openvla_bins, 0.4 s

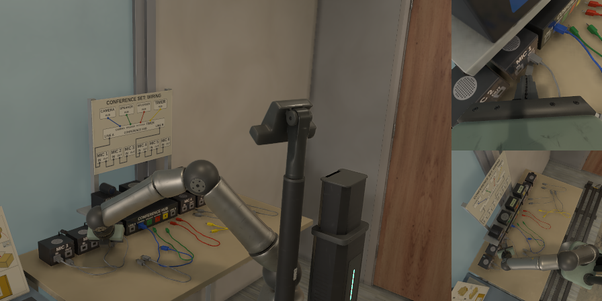R -394 317 1664, -5 50 87, 100 3 3, 2. Base. Camera 806, 4 -96 -28

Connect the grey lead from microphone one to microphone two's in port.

132 131 118 125 118 124 0 128 128 128
